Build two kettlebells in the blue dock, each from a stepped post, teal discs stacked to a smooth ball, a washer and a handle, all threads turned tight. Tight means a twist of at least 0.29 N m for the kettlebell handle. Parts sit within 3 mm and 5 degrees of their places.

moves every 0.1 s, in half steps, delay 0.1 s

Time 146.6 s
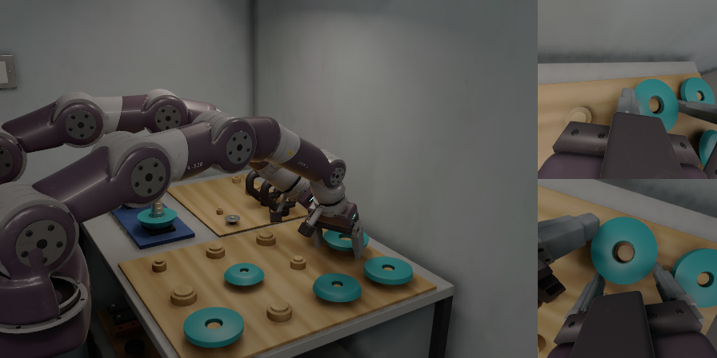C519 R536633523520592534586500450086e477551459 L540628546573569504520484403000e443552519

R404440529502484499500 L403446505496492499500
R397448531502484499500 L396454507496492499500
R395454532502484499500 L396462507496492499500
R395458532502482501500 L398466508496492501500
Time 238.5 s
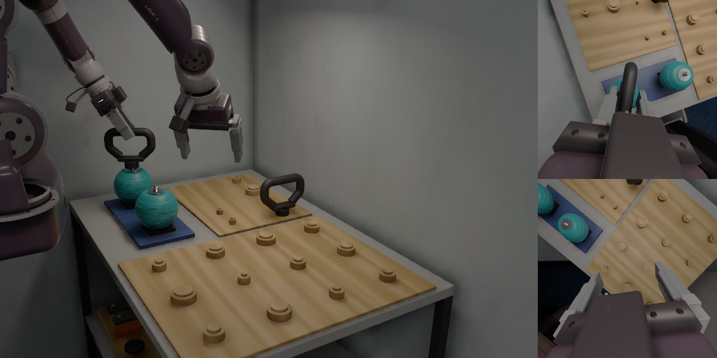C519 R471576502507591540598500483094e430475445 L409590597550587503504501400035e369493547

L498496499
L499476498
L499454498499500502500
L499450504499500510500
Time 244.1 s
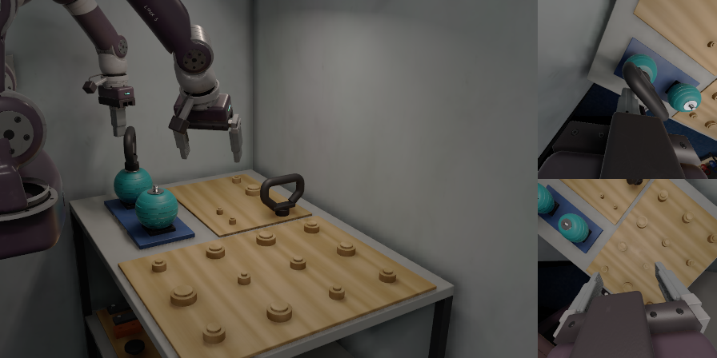C519 R471576502507591540598500483094e430476445 L401591606500600499577499436000e381492555

L583496448504486501500
L552496411502486499500
L497496399501488498500
L447498415501488498500
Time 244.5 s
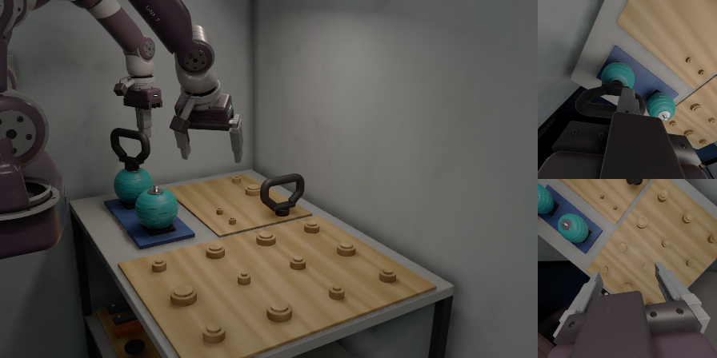C519 R471576502507591540598500483094e429476445 L417592596500600500584501446000e387489548

L411500455498486499500e449474467
L401498504498486499500e450490494
L422498555498486499500e467510530
L455500589499486502500e487524556
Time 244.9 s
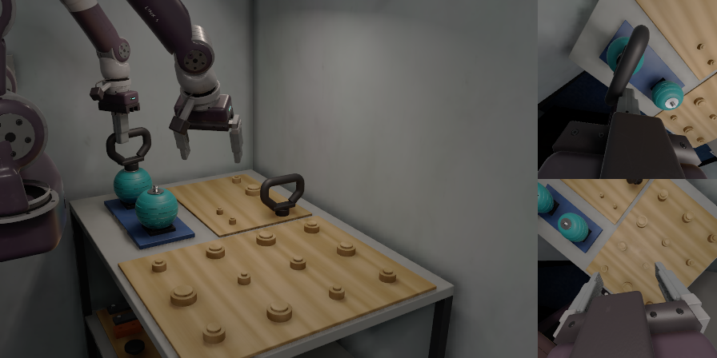C519 R471576502507591540599500483094e429476444 L400592590501600500589499454000e378487547

L500502589499488502500e509534558
L534500572499488502500e522536548
L545498546502486501500e525528530
L538498521502488501500e520516516
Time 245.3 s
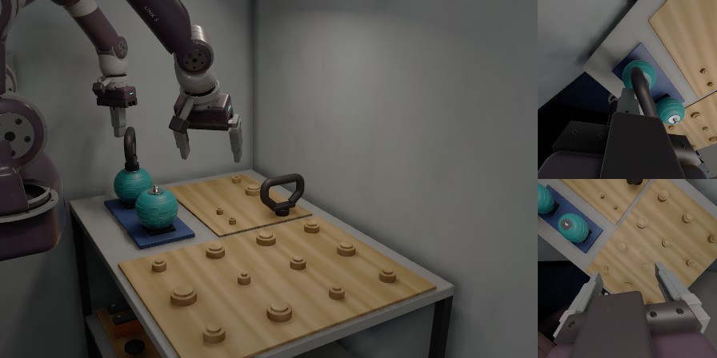C519 R471576502507591540598500483094e429476444 L400592607501600499593499462000e380492556

L521496506502492501500e511506505
Le504502501
hold
hold
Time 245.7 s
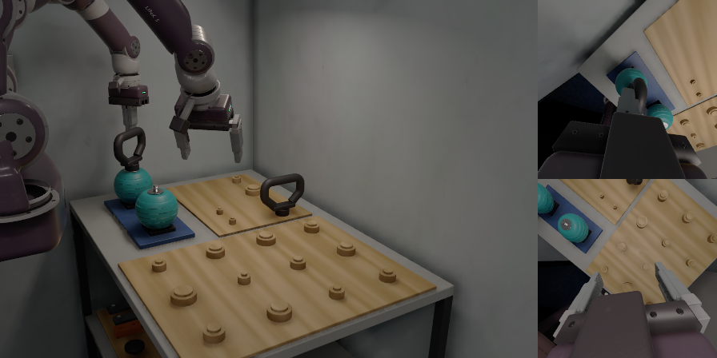C519 R471576502507591540598500483094e429476444 L405592609500600500595500468000e383495558

L497476497
L496456493
L500454471
L508466450500500500540
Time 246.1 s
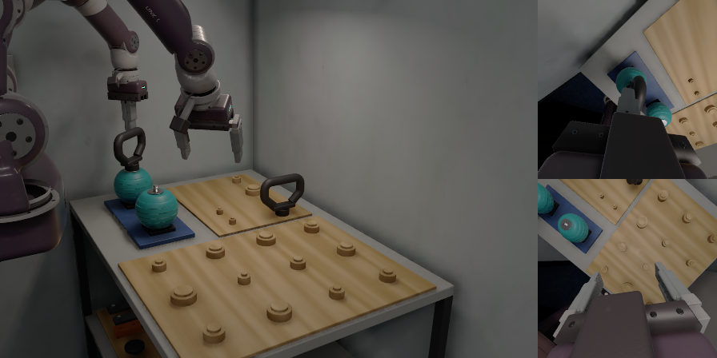C519 R471576502507591540598500483094e429476444 L405586609500600500595500468000e382490554

L511482445500500500540
L511494451500502500533
L509498469
hold
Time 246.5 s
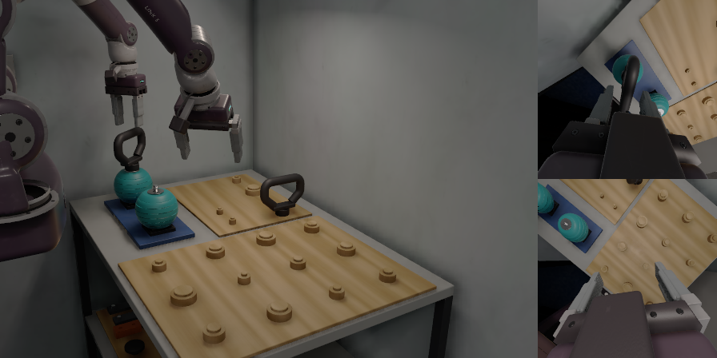C519 R471576502507591540598500483094e429476444 L407583598500600501594500467048e382486547

hold
hold
hold
hold
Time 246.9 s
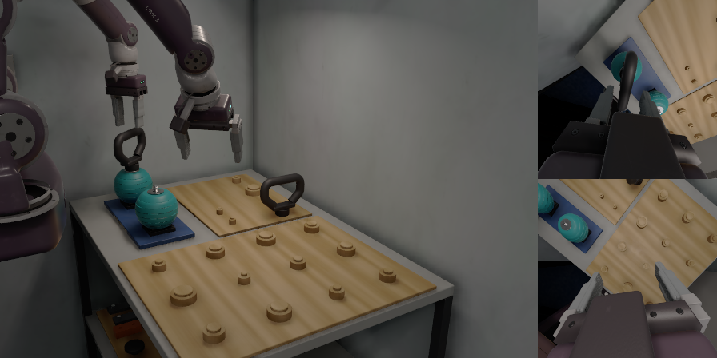C519 R471576502507591540598500483094e429476444 L407583598500600500594500467048e382486547

L497516497
L497534497
L497540497
L499534498
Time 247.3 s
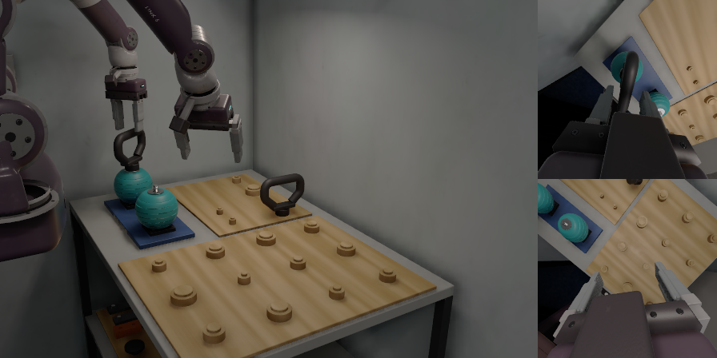C519 R471576502507591540598500483094e429476444 L407587598500600500594500467048e382488549

L499518498
hold
hold
L499496496500500500466
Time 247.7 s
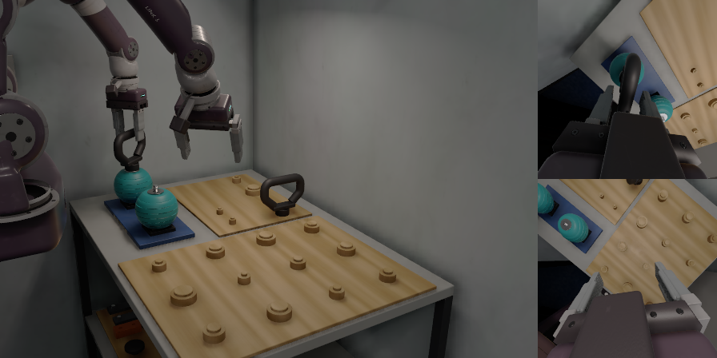C519 R471576502507591540598500483094e429476444 L407592598500600500594500467048e383490550

hold
L499498498
hold
hold
